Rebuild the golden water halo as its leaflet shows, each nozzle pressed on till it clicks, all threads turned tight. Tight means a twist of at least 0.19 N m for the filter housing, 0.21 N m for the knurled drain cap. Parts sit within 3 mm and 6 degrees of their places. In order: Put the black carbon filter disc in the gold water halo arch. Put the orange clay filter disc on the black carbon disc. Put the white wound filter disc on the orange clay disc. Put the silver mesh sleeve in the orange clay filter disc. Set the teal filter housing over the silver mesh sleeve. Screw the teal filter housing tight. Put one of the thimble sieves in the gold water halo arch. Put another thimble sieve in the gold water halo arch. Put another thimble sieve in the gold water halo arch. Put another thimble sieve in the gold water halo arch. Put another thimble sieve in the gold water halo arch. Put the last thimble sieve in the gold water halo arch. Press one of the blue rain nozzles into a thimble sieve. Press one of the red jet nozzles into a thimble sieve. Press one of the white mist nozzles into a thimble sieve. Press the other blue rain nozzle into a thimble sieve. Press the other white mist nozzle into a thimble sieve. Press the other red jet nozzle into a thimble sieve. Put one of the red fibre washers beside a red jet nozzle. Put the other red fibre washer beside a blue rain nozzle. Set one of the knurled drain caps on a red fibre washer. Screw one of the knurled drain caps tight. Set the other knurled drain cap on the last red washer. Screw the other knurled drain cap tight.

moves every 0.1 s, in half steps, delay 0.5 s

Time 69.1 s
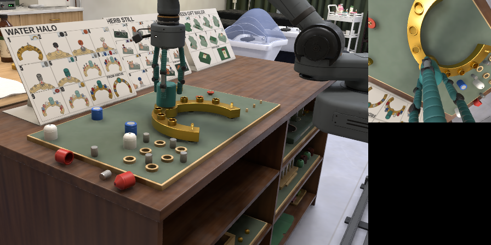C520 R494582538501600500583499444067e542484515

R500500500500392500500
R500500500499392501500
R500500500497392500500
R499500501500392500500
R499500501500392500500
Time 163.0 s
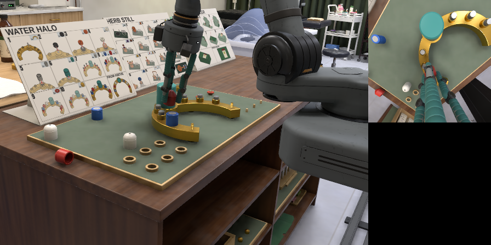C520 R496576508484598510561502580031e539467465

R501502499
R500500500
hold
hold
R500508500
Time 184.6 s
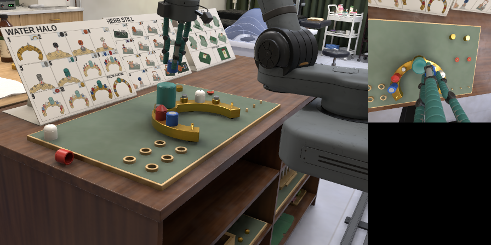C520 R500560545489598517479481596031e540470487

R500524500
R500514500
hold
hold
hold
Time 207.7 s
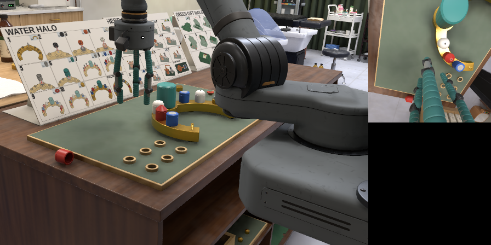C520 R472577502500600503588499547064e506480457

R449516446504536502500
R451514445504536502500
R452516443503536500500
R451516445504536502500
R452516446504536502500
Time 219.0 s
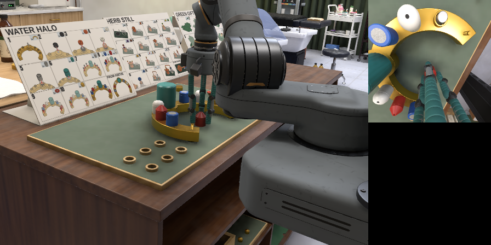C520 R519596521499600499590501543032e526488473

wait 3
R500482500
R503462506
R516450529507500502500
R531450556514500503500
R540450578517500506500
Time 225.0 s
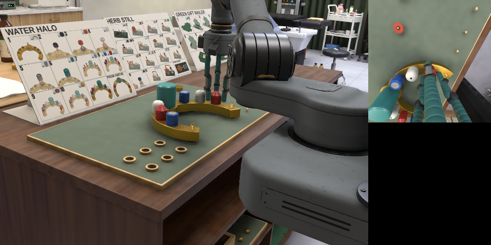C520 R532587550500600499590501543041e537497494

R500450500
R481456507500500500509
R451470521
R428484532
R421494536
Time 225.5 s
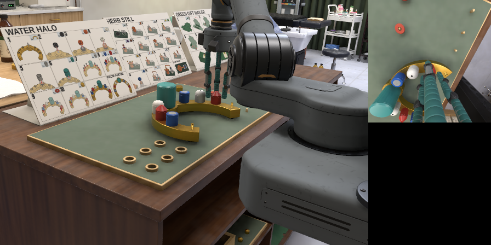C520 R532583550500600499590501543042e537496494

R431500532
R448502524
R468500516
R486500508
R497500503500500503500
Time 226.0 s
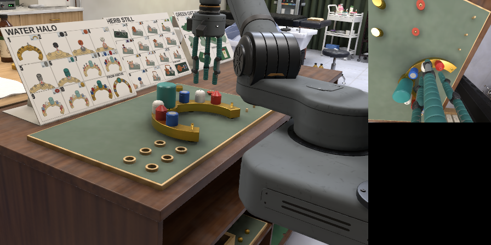C520 R521574555500600499590500543051e534496497

hold
hold
B500497500
B500491500
B501483500
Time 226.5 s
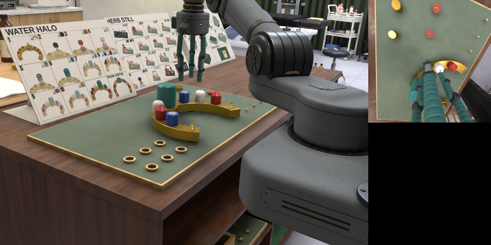C520 R511574559500600499590500543051e530508505

R503502503 B501474500
B501466500
B501458500
B501451501
B502445501
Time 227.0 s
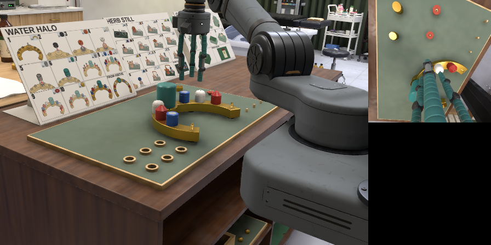C520 R512574561499600499590501543051e531508506

B502440500
B502436500
B502434500
B502432500
B502431501
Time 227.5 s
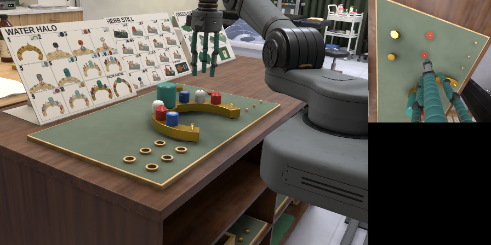C520 R524574580499600499590501544051e542508523

B502432501
B502434500
B502437500
B502441500
B502446501
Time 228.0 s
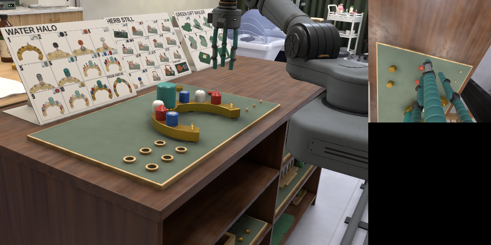C520 R543574610499600499590501544051e561508553

B501452501
B501458500
B501466500
B500475500
B501484500
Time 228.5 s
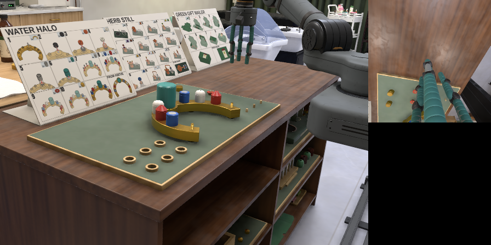C520 R562574640499600499590501544051e580508583

B501492500
hold
hold
hold
hold
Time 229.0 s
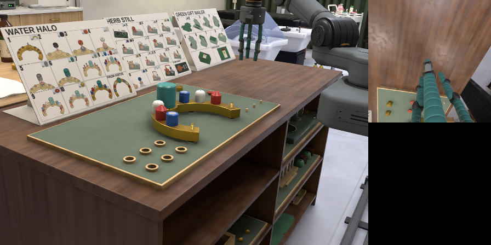C520 R572575656499600498590502544051e592508601

hold
hold
hold
R490504487
R478508471
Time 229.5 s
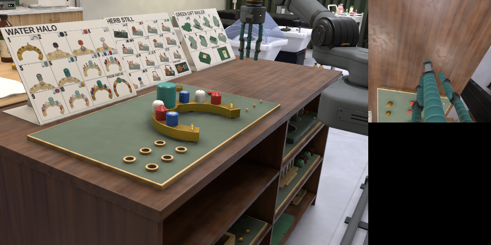C520 R572574657499600499590501544051e592508602

R462512451
R455516438
R450520429
R444522423
R441524420
R443522422
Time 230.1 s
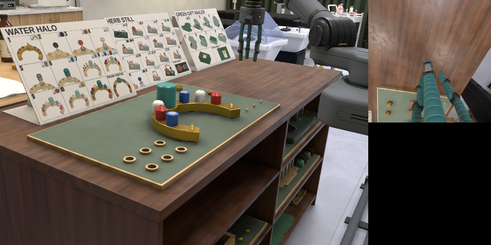C520 R570575654499600498590502544051e590504599

R443522422
R443522422
R443524422
R444522423
R447520426
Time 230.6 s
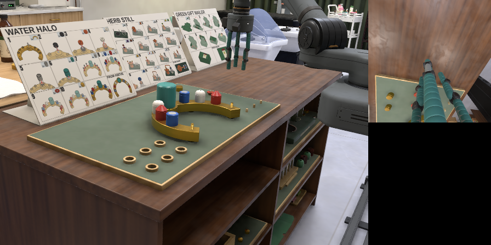C520 R556581635499600499590501544051e578494582

R452518435
R462516451
R474512467
R488510481
R496510493
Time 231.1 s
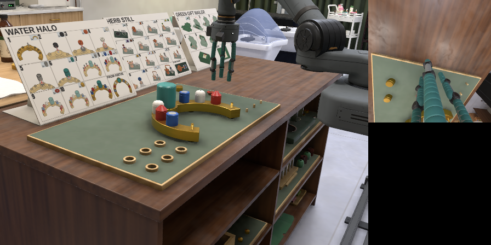C520 R540588613499600499590501544051e568490567

hold
hold
hold
hold
R501510501e499510499
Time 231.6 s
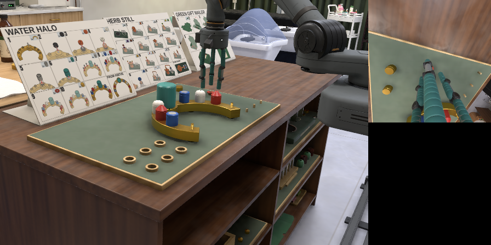C520 R532592601500600499590501543051e562490559

R501518501
R500518500
R500514500
hold
hold
hold
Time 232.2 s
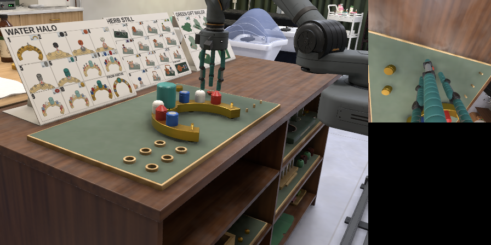C520 R532593601500600499590501544051e562491559

R500500500500500500472
R500502500
hold
hold
hold
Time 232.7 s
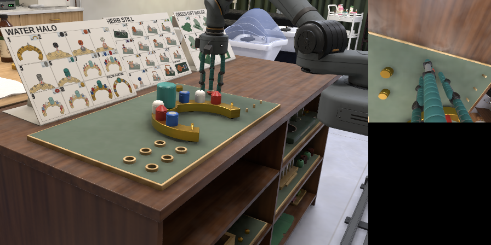C520 R532596601500600499590501544051e561493560

hold
hold
hold
R500500500500500500496
hold
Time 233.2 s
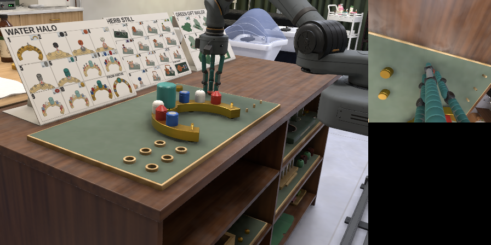C520 R532596601500600499590501544026e561493560

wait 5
R499500499
hold
hold
hold
R500480500
R502460493
R510454463
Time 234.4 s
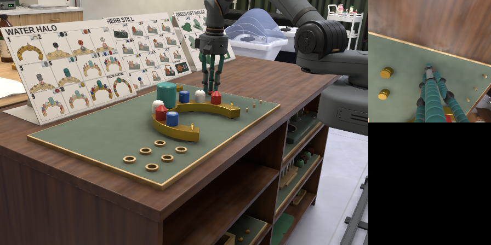C520 R531596601500600499590501544025e561493560

R515458431
R520462407
R521466397
R521466395
R523466393
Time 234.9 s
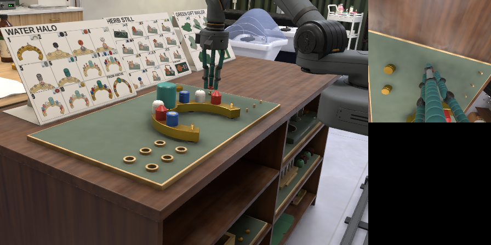C520 R532592600499600499590501543025e562491558

R523468393
R521468395
R521468395
R523474399
R518504417
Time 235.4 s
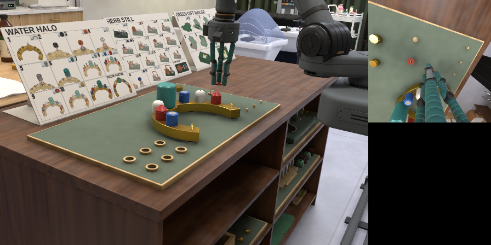C520 R537580574499600500590501544025e568476537

R512536442
R505548470
R502544490
R500528497
R500516500
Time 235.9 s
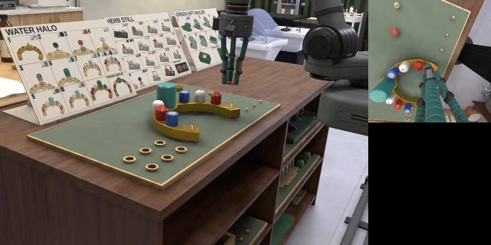C520 R543573546499600500590501544025e578467513

R500510500
R500508500
hold
R500502500
hold
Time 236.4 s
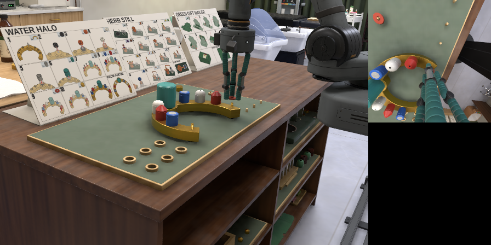C520 R544583540500600499590501543025e576468511

hold
R501504501
R501508501
R501510501
R500508500
hold
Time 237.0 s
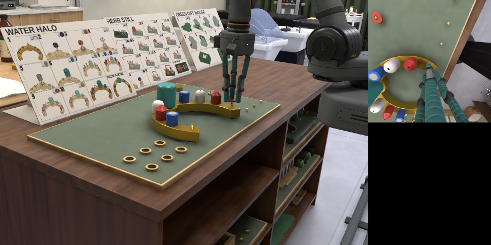C520 R544585540500600499590501543025e575469512

hold
hold
R500506500
R500512500
R500512500
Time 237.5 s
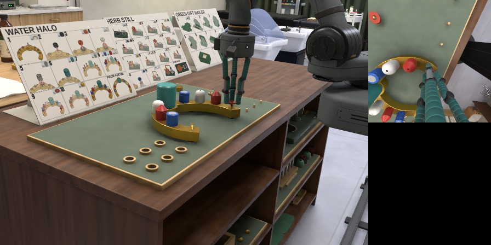C520 R544586540500600499590501543025e574469513

R500508500500500500510
hold
hold
hold
hold
hold
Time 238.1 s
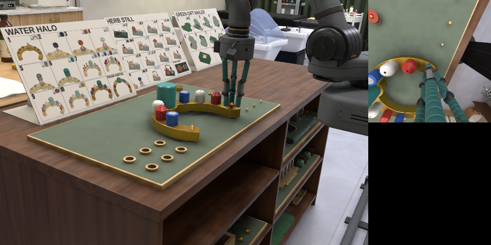C520 R544588540500600499590501543025e573470514

R500484500
R500462500
R500440500
R497428508500500500515
R482442533
R467466561
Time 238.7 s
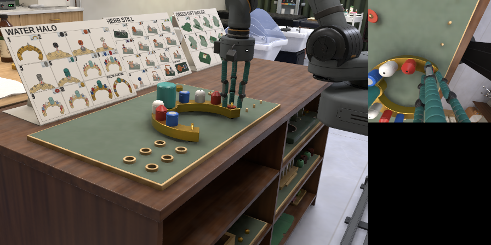C520 R544589540500600499590501543035e573470514

R458498581
R455518586e450534569
R455526586
R454528585
R452528589
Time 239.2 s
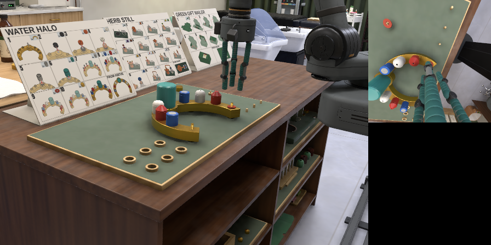C520 R543574543499600499590501544040e579466510

R454530588
R461536575
R469544560
R478546538
R488542517
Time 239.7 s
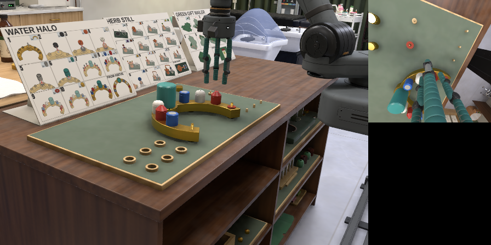C520 R531577565501600498590500544050e566475529

R496528504
R501514501
R501506501
R500502500
hold
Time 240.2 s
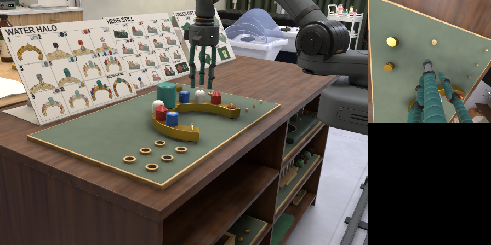C520 R522588583501600498590500544050e557487546

hold
R500510500
R499520499
R499522499
R500516500
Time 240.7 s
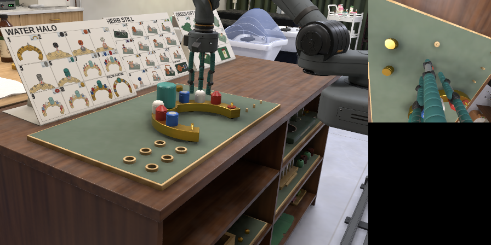C520 R521592584500600499590501544050e557489547

R500508500
R500502500
hold
R500500500500500500472
hold
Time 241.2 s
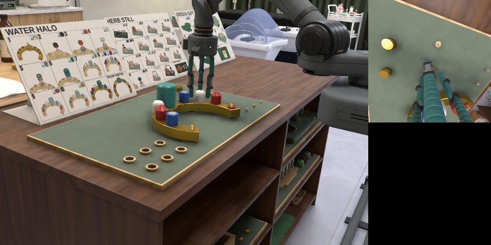C520 R521595584500600499590501544050e556490547

hold
hold
hold
hold
hold
hold
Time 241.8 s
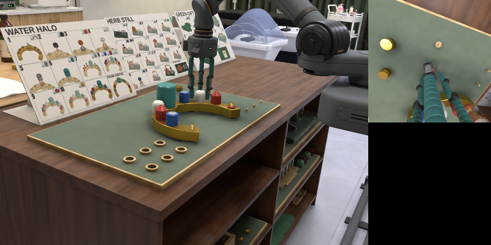C520 R521596584500600499590501543043e555491548

R500482500
R500458500
R501430499
R500416489
R496428457
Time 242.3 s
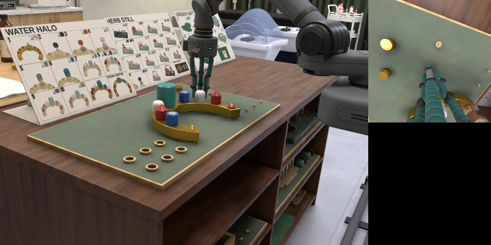C520 R521596584500600499590501543025e555491548

R492452422
R492476398
R490492391
R490500391
R490500391
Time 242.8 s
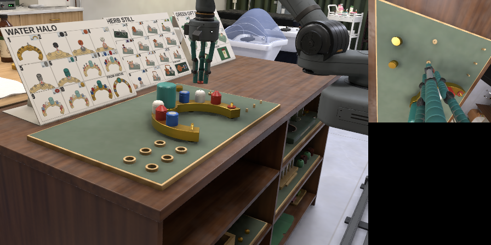C520 R521582583499600499590501544025e559484544

R489500389
R489500389
R490500391
R490500391
R490500391e508500432
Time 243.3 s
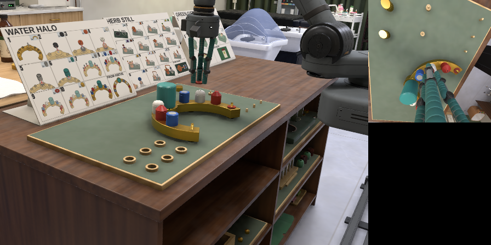C520 R518576554499600499590501543025e561476525

R490500388
R490500388
R490502394
R492506401
R493514413
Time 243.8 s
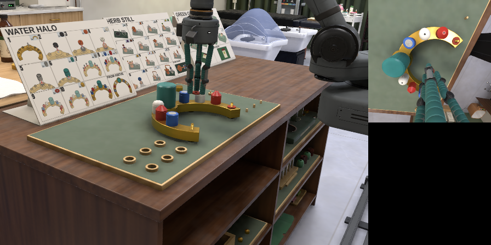C520 R516576524500600499590501544025e563472506

R494526447
R498534483
R500528500
R500516503
R500510500499500501500
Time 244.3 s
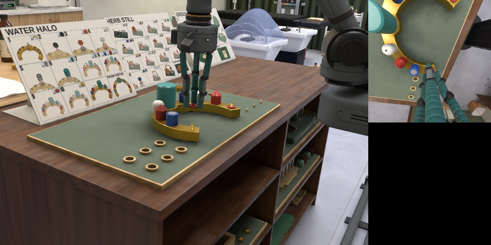C520 R514576497500600499590500543025e564473489

R500508500
hold
hold
hold
R503506503
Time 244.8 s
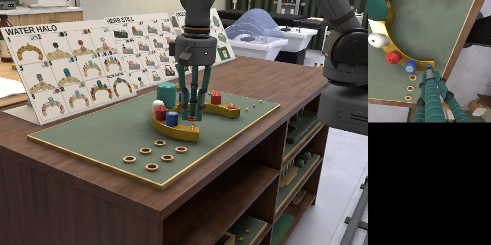C520 R513583490500600499590500543025e561475486

R504512502
R503512500
R500508500
hold
R500502500
hold
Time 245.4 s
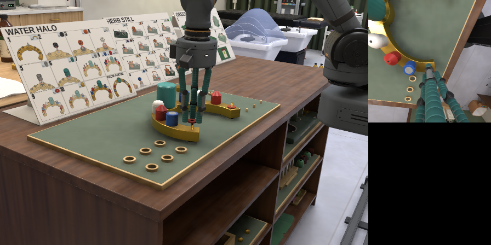C520 R513585491500600499590501543025e561476486

hold
R500506500
R500512500
R500514500
R500510500501500499510
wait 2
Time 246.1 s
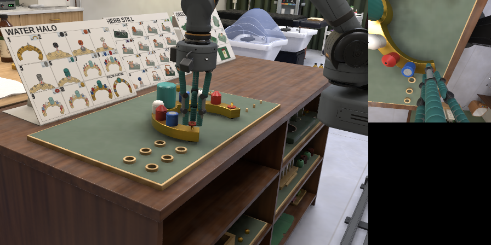C520 R514586491500600499590501543025e560476486

hold
hold
hold
R501480499
R501458499
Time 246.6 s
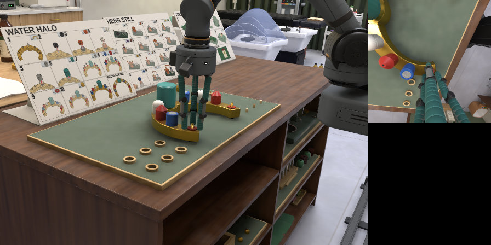C520 R514589491501600499590500543034e559478486

R500432500
R500414506500500500516
R498408527
R496418551
R492452579
R490488600
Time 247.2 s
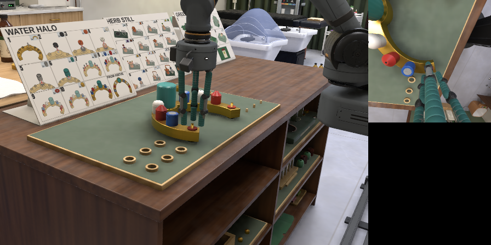C520 R514585490500600499590500544035e561476486

R490506609
R491510610500502500500
R491510610
R491510610501500501500
R490510609e477522560
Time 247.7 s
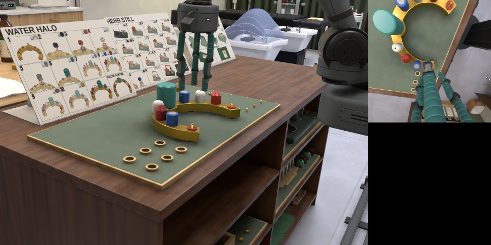C520 R513564501500600499590501544051e568470491

R490510609
R491510607
R491510610
R490512609
R490510609
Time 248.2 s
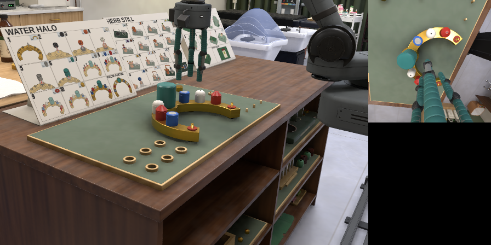C520 R510566531500600499590501543051e562473509

R490510609
R490510609503500503500
R490510609
R488510607
R490516609
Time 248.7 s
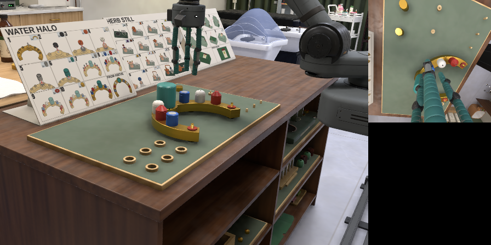C520 R508569558500600499590501543051e555481529

R489524604
R491546583
R493568559
R493566531
R494552511
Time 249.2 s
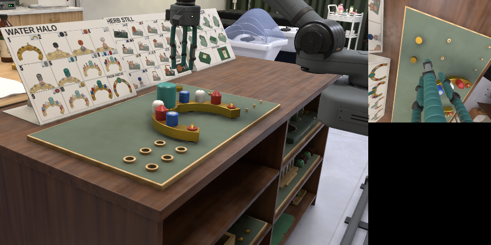C520 R505572590500600499590501544051e550493553

R496532501
R494516500
hold
hold
R500500500
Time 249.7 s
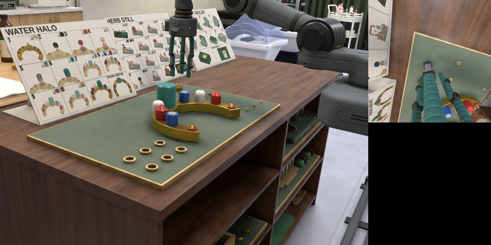C520 R504584609500600499590501544051e548514571

hold
R499502499
R497514500
R496528501
R497530500
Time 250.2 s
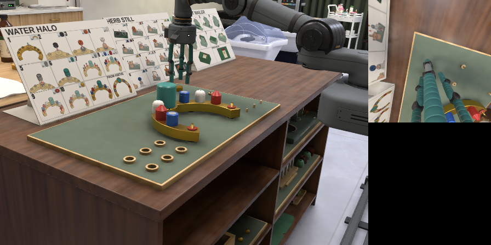C520 R503590610499600500590501544051e548515571

R497524500
R500514500
hold
hold
R500498500500500500470
